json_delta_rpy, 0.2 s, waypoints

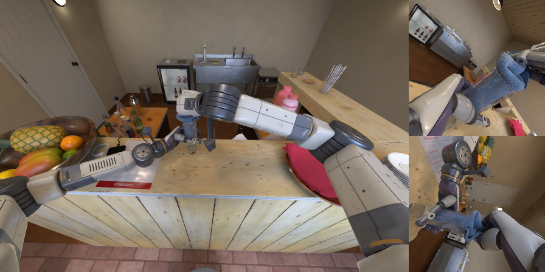R 573 58 1317, 83 -11 -54, 13 99 0, 0, tips 14 50 122, 15 70 125, 6 45 63, -10 43 56, -22 42 51. L 566 47 1202, 9 -99 -7, -100 -9 0, 37, tips 15 -3 127, 20 -59 126, 4 -51 124, -12 -58 121, -28 -73 110. Base. Head 2 42. Camera 133 3 1583, 74 3 -67, 3 -100 0

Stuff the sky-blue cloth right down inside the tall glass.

{"right": {"position": {"x": -4.2, "y": 0.8, "z": -8.9}, "rotation": {"roll": 1.4, "pitch": 9.7, "yaw": 0.1}, "grip": 0.01, "thumb": {"thumb_x": 4.1, "thumb_y": 17.7, "thumb_z": -9.0}, "index": {"index_x": 3.9, "index_y": -25.1, "index_z": -8.3}, "middle": {"middle_x": 0.0, "middle_y": 0.0, "middle_z": 0.4}, "ring": {"ring_x": -0.4, "ring_y": -0.4, "ring_z": 0.0}, "little": {"little_x": 0.7, "little_y": -1.0, "little_z": 1.1}}, "left": {"position": {"x": -0.9, "y": -0.6, "z": 0.2}, "rotation": {"roll": 0.0, "pitch": -0.5, "yaw": -0.6}, "grip": 0.23, "thumb": {"thumb_x": -0.1, "thumb_y": -9.9, "thumb_z": 0.9}, "index": {"index_x": -0.3, "index_y": 10.2, "index_z": -3.1}, "middle": {"middle_x": 0.1, "middle_y": 1.3, "middle_z": -0.6}, "ring": {"ring_x": -0.6, "ring_y": 1.6, "ring_z": -0.6}, "little": {"little_x": 0.2, "little_y": -0.3, "little_z": 0.0}}, "base": {"forward": 0.3, "left": 0.0, "turn_left": 0.0}}
